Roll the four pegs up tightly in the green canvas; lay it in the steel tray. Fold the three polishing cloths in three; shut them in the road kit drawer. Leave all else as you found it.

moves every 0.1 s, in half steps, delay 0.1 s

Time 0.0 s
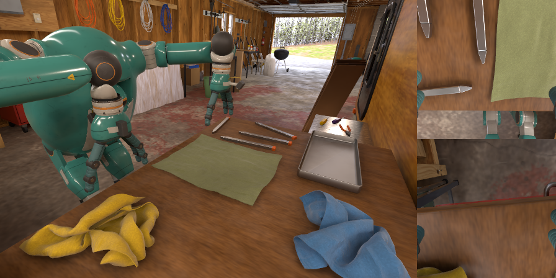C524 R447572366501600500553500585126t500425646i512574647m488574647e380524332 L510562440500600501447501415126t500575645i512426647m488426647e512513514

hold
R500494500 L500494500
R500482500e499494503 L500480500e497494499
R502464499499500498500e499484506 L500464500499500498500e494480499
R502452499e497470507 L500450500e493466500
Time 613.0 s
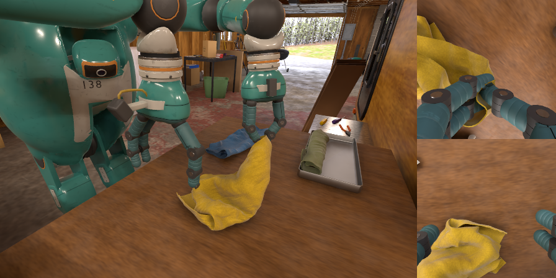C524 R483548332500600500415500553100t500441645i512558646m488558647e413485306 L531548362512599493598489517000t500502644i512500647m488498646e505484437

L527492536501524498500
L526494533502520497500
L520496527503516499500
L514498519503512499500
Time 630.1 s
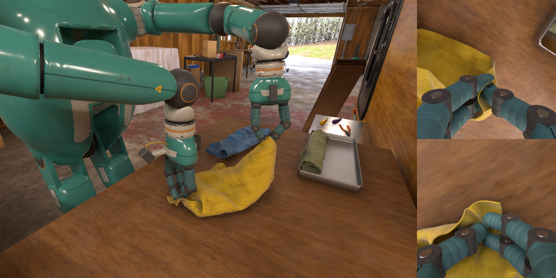C524 R487578353500600500442500581000t500493645i512505647m488502646e424503316 L537553372512599493599488497000t500503644i512500646m488498646e510485448

R499486497m500480488
R497482498
R497484498
R498488499
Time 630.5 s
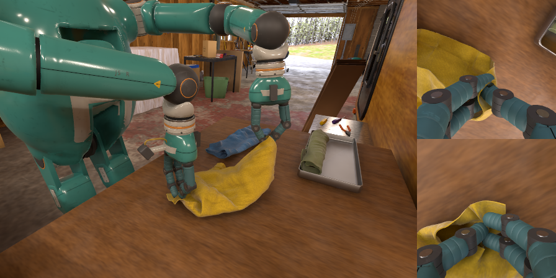C524 R487575352500600500442500581000t500493645i512505647m488502646e423502315 L537553372512599493599488497000t500503644i512500646m488498646e510485448

hold
hold
hold
R500500500 L500504500t500477486i500518489m500518490
L500506500t500494495i500503496m500503496
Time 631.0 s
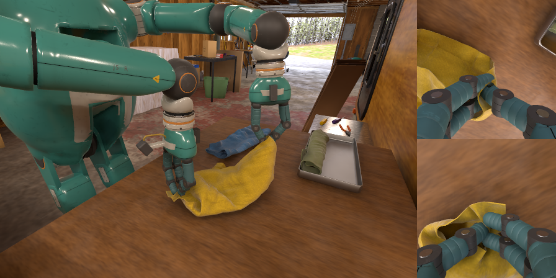C524 R486574352500600500442500581000t500493645i512505647m488502646e423501315 L537553372512599493599488497000t500503644i512500646m488498646e510485448

L501508498t500513500i500486500m500486500
L499508497t500519501i500479500m500481500
L499508497t500524503i500476502m500478502
L501508498t500521503i500478502m500486501
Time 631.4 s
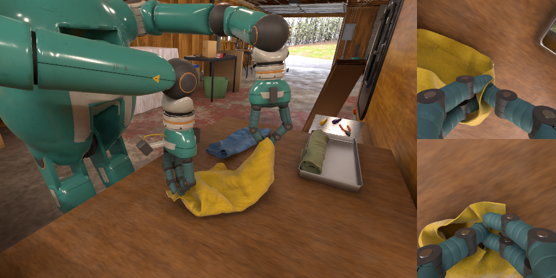C524 R486574352500600500442500581000t500493645i512505647m488502646e423501315 L537554372512599493599488496000t500503642i512499643m488493645e510486447

L500508500t500507501i500493501m500495501
L500506500t500499500m500501500
L501504498i500503500m500502500
L501504498
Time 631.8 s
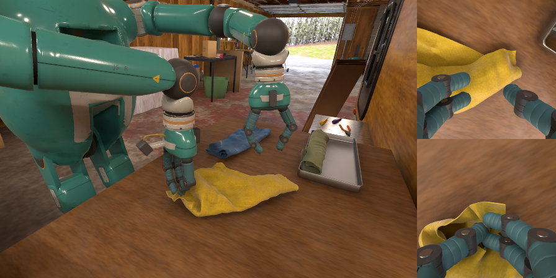C524 R486574352500600500442500581000t500493645i512505647m488502646e423501315 L537556372512599493599488497032t500525646i512476647m488477647e510487447

L501502503
L502496508500502500500
L503488518502504501500
L503484528502506501500
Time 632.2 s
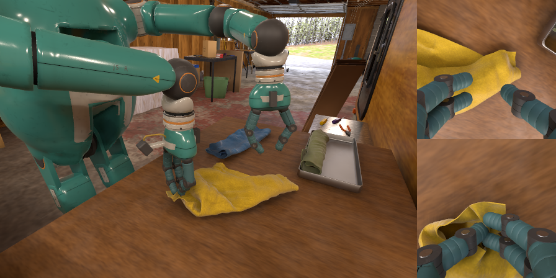C524 R486574352500600500442500581000t500493645i512505647m488502646e423501315 L537556372512599493599488496029t500523645i512478647m488478647e510487447

L503482533503508502500
L500484533502508504500
L493488526502510504500t500496499i500503499m500503499
L485496519503512502500t500500501i500501500m500501500
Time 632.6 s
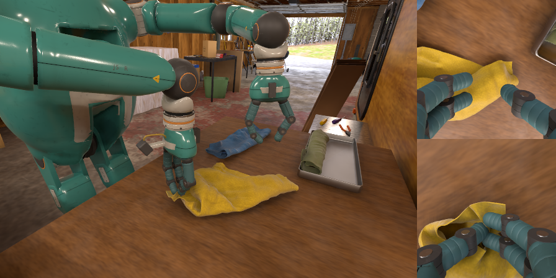C524 R486574352500600500442500581000t500493645i512505647m488502646e423501315 L537553378510599494599489491028t500523645i512478647m488478647e512484454

L475504513503514502500t500497499i500503499m500503499
L466510509505518503500t500501500i500500501m500500501
L455516507504524505500
L449520505504526505500
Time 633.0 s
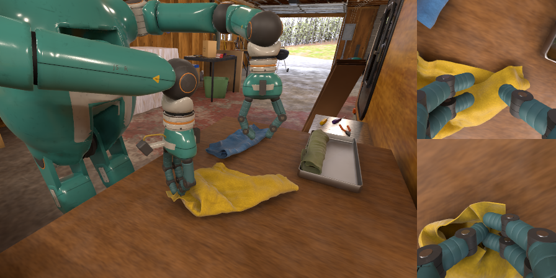C524 R486574352500600500442500581000t500493645i512505647m488502646e423501315 L532553382507600496597492479024t500521645i512480646m488480646e513484457

L446522506504526505500
L444522502506526506500
L447522502504524505500i500500499
L452522500504522505500
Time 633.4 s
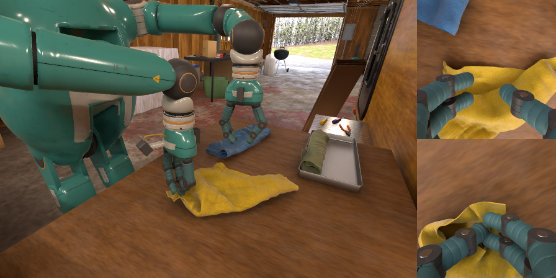C524 R486574352500600500442500581000t500493645i512505647m488502646e423501315 L520557383503600498592496460026t500522645i512479647m488479647e513486458

L461518501503518502500
L469514499503514502500
L482508498501508503500
hold
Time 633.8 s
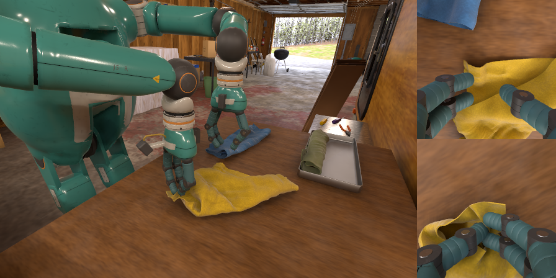C524 R486574352500600500442500581000t500493645i512505647m488502646e423501315 L512561384501600500586499449026t500522645i512479646m488479647e513488456

L502500501500500500500
hold
Li500499500m500501499
L499506497t500497500i500502500m500504499
L500514496t500499501i500501501m500501500
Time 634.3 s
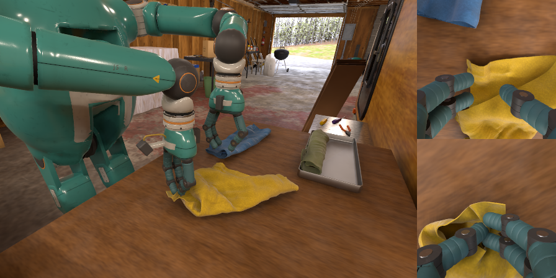C524 R486574352500600500442500581000t500493645i512505647m488502646e423501315 L511562384500600500585500447026t500522645i512479646m488479647e513488456

L500522496t500497499i500502499m500503499
L499526494t500501500i500500501m500499500
L499530494t500501500i500499500
L500530496i500499501
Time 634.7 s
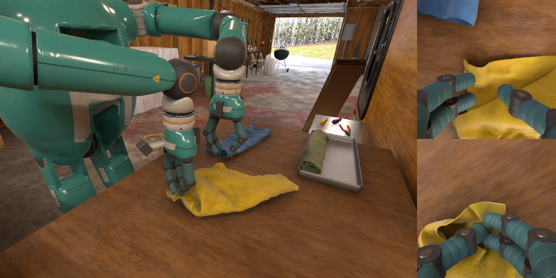C524 R486574352500600500442500581000t500493645i512505647m488502646e423501315 L511565383500600500585500447022t500520645i512481646m488482646e512491455

L499530497
L499530497
L500530500
L500530500i500501499
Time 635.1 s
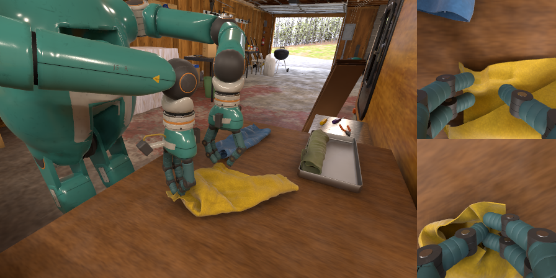C524 R486574352500600500442500581000t500493645i512505647m488502646e423501315 L511573382500600500585500447024t500521645i512479647m488481646e511495453

L500526500
L500520500
hold
hold
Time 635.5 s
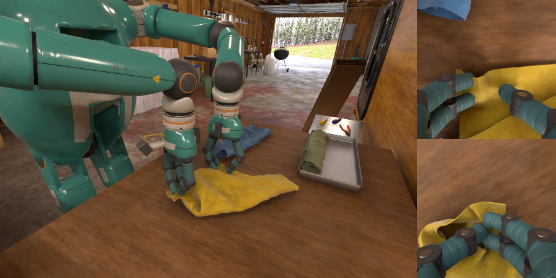C524 R486574352500600500442500581000t500493645i512505647m488502646e423501315 L511578382500600500585500447024t500521645i512481646m488481646e511498453

L500500500
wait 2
L500504500
hold
L500506500
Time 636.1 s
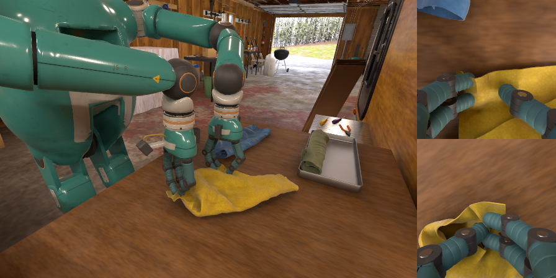C524 R486574352500600500442500581000t500493645i512505647m488502646e423501315 L511579382500600500585500447024t500521645i512481646m488481646e511498453

L500506500
L500506500
L500508500t500496500i500503500m500503500
Lm500504500
Lt500496500i500504500
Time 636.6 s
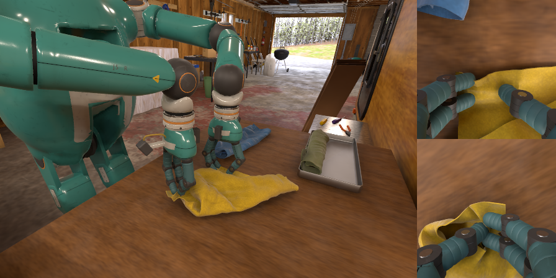C524 R486574352500600500442500581000t500493645i512505647m488502646e423501315 L511580382500600500585500447023t500521645i512481646m488481646e510499453

L499506502t500496501i500504501m500504501
Lt500496501m500504501
Lt500495500i500504500m500504500
Lt500494500i500505500m500506500
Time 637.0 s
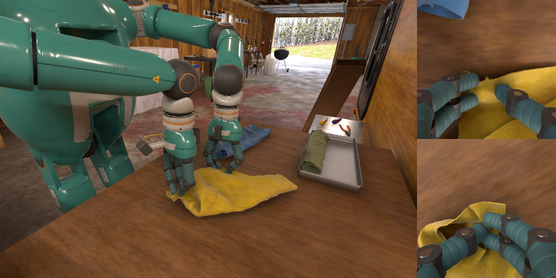C524 R486574352500600500442500581000t500493645i512505647m488502646e423501315 L511579381500600500585500447015t500517646i512485647m488485647e510498453

Lt500494500i500505500m500506500
Lt500494500i500505500
L499506502t500494500i500505500m500506500
Lt500494500i500505500m500506500
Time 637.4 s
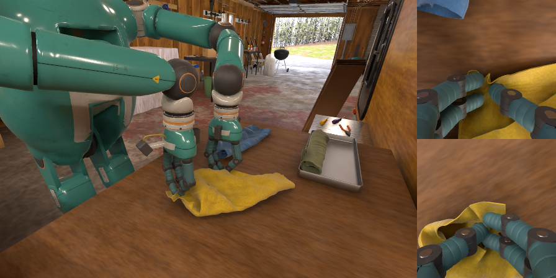C524 R486574352500600500442500581000t500493645i512505647m488502646e423501315 L511579381500600500585500447004t500511646i512489647m488490647e510498453

Lt500494500i500505500m500506500
Lt500494500i500505500m500506500
Lt500499499i500506499m500505499
Lt500492496i500506497m500506497
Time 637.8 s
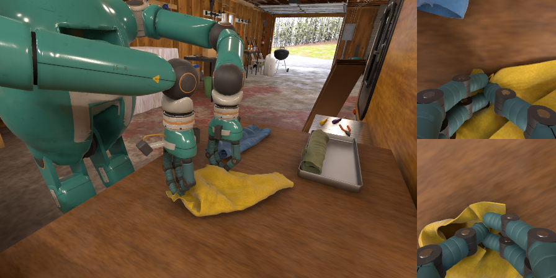C524 R486574352500600500442500581000t500493645i512505647m488502646e423501315 L511579381500600500585499447000t500506647i512494648m488496648e510498452

Lt500481490i500515493m500515493
L501506503t500472483i500521488m500521488
Lt500471481i500523487m500522487
hold
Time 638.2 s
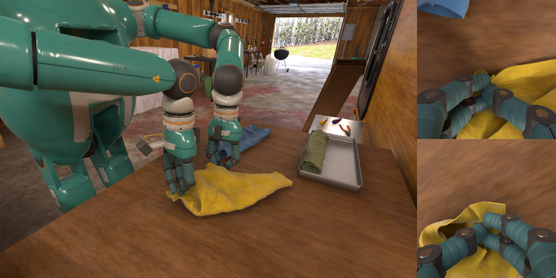C524 R486574352500600500442500581000t500493645i512505647m488502646e423501315 L511579381500600500585500447000t500503645i512496647m488500646e510498452

hold
L499506502
L500498500
L499494502t500474482
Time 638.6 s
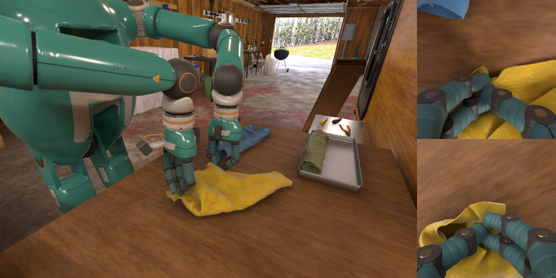C524 R486574352500600500442500581000t500493645i512505647m488502646e423501315 L511579382500600500585500447000t500501645i512496647m488503645e510498453

L499490502
L500484500
L500482500
L500484500
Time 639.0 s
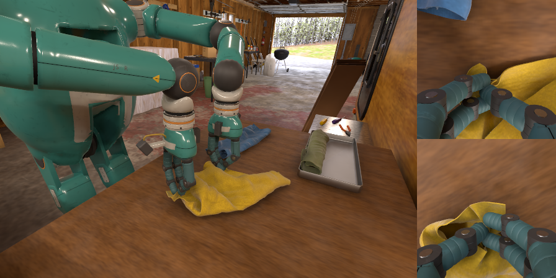C524 R486574352500600500442500581000t500493645i512505647m488502646e423501315 L511576382500600500585500447000t500501645i512496647m488503645e511497453

L500488500
hold
hold
hold
R495486492498494499500 L497486501
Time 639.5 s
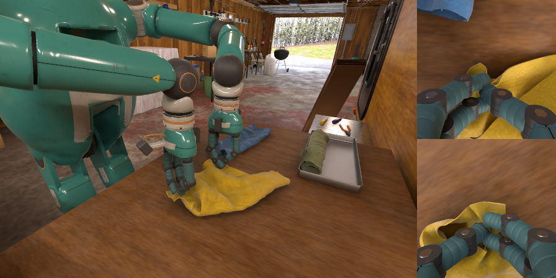C524 R486574352500600500442500581000t500493645i512505647m488502646e423501315 L511574382500600500585500447000t500501645i512496647m488503645e511496453

R492468483498488496500 L492470502499500497500
R489452476498484496500 L490454501498500496500
R486446474496482495500 L487448501496500495500
R487440473496480495500 L488442500496500495500
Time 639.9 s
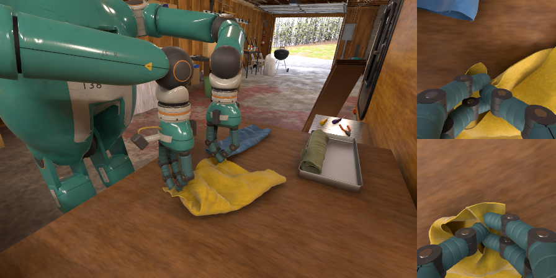C524 R485567349502600499436502576000t500493645i512505647m488502646e420497312 L509569382502600499585498447000t500501645i512496647m488503645e512492454

R489440472496480495500 L491442499497500493500
R493442474494482494500 L495442497497500493500
R493448477493486493500 L499446494495502492500
R498446477492488490500 L502446494495500492500
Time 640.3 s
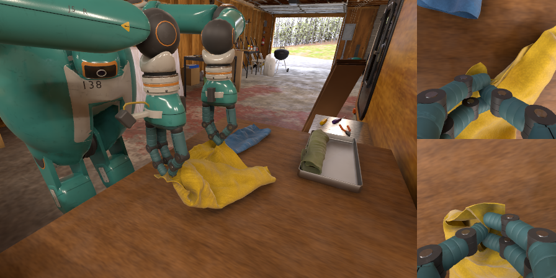C524 R482554343507600496426508566000t500493645i512505647m488502646e415489307 L508556381507600496584492447000t500501645i512496647m488503645e513485457

R502446478492488490500 L505446492495500492500
R505446477493490493500 L506446490494500491500
R505446477493490493500 L506446490492500490500
R507446478493490493500e484464495 L508446491495500490500
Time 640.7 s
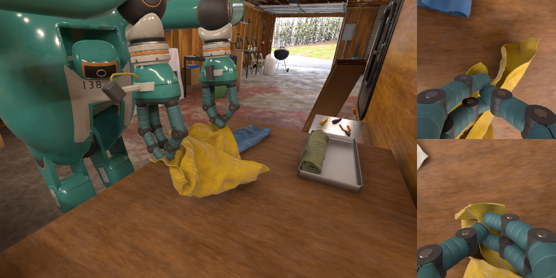C524 R483542338514599491421517559000t500494645i512505647m488502645e410483304 L509544380513599492583484447000t500501645i512496647m488503645e513478457

R507446481493490493500 L511444490495500490500
R509442482494494491500 L511442490494500491500
R511440483494498491500 L511440490494500491500
R514434483494498491500 L513434487495500490500
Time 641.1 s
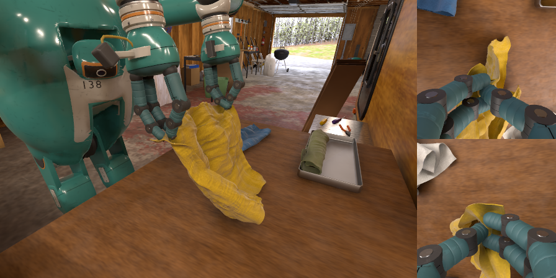C524 R484532334520597487418524553000t500494645i512505647m488502645e407476303 L511533378520597488582476448000t500501645i512496647m488503645e512472458

R514434483494500491500 L516432486495500490500
R514436483495500490500 L515436488494500491500
R512440484494500491500 L515442488494500491500
R510452488494500494500 L513452491495500492500
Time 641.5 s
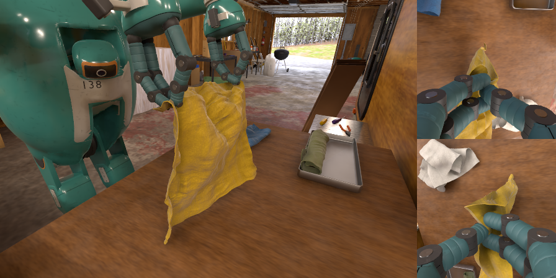C524 R487516330528594483420533551000t500494645i512505647m488502645e406469304 L514517375528595483580467449000t500501645i512496647m488503645e510465458

R508466491496500495500 L509466494496500495500
R505484496 L507482497
hold
R500500500
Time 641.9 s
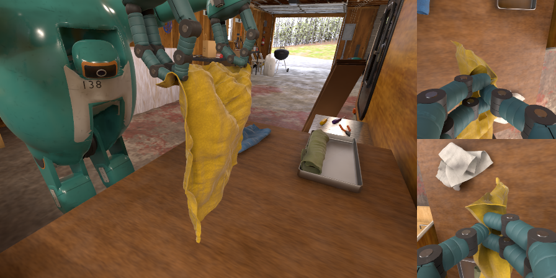C524 R489508328531593480422537550000t500494645i512505647m488502645e406466304 L516509373531593480579463450000t500501645i512496647m488503645e509461458

hold
hold
hold
hold
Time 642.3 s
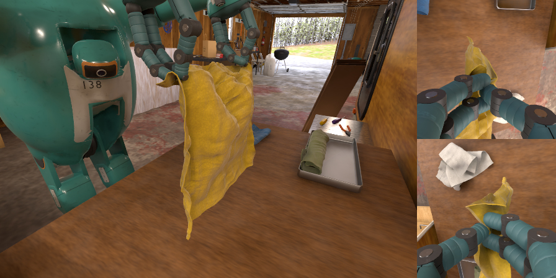C524 R489508328531593480422537550000t500494645i512505647m488502645e406466304 L516509373531593480579463450000t500501645i512496647m488503645e509461458

hold
hold
hold
hold
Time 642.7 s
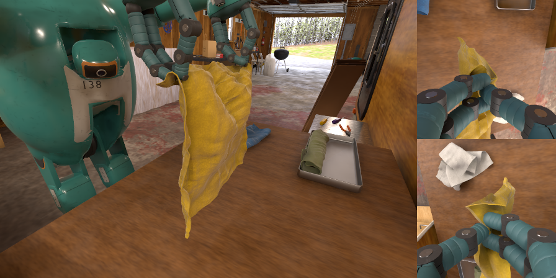C524 R489508328531593480422537550000t500494645i512505647m488502645e406466304 L516509373531593480579463450000t500501645i512496647m488503645e509461458

hold
hold
hold
hold
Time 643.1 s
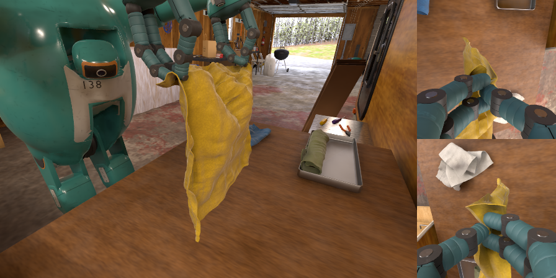C524 R489508328531593480422537550000t500494645i512505647m488502645e406466304 L516509373531593480579463450000t500501645i512496647m488503645e509461458

hold
hold
hold
hold
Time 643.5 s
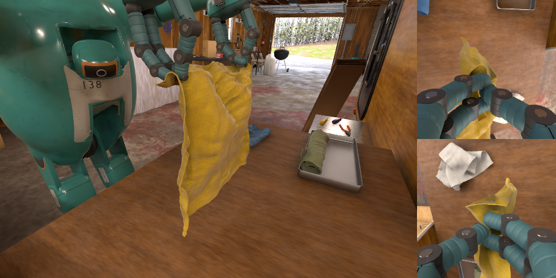C524 R489508328531593480422537550000t500494645i512505647m488502645e406466304 L516509373531593480579463450000t500501645i512496647m488503645e509461458

hold
hold
hold
hold
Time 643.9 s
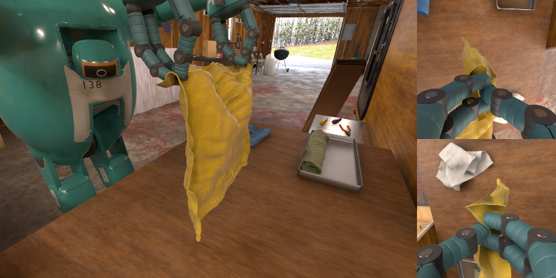C524 R489508328531593480422537550000t500494645i512505647m488502645e406466304 L516509373531593480579463450000t500501645i512496647m488503645e509461458

hold
hold
hold
hold
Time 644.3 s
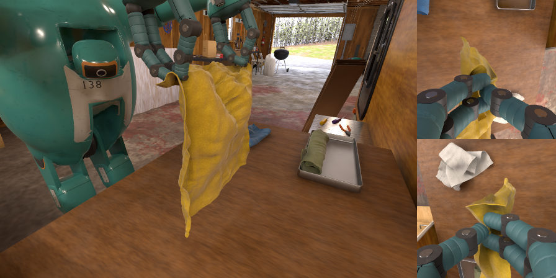C524 R489508328531593480422537550000t500494645i512505647m488502645e406466304 L516509373531593480579463450000t500501645i512496647m488503645e509461458

hold
hold
hold
hold
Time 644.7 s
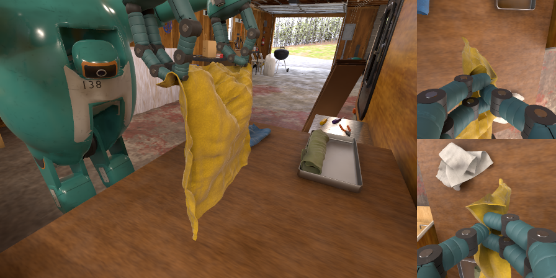C524 R489508328531593480422537550000t500494645i512505647m488502645e406466304 L516509373531593480579463450000t500501645i512496647m488503645e509461458

hold
hold
hold
hold
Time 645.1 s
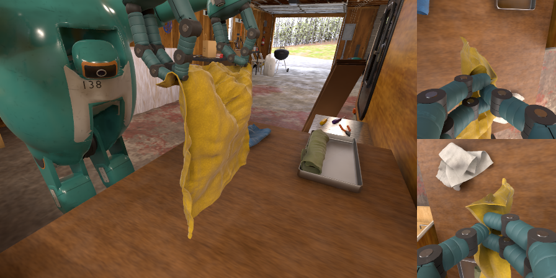C524 R489508328531593480422537550000t500494645i512505647m488502645e406466304 L516509373531593480579463450000t500501645i512496647m488503645e509461458

hold
hold
hold
hold
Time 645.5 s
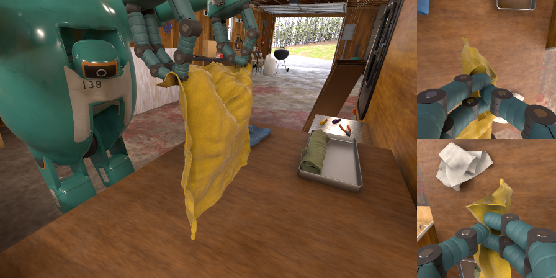C524 R489508328531593480422537550000t500494645i512505647m488502645e406466304 L516509373531593480579463450000t500501645i512496647m488503645e509461458

hold
hold
hold
hold
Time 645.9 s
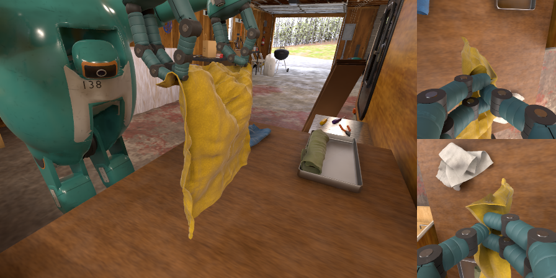C524 R489508328531593480422537550000t500494645i512505647m488502645e406466304 L516509373531593480579463450000t500501645i512496647m488503645e509461458

hold
hold
R502518497 L504520500e502502501
R504538493 L511540502
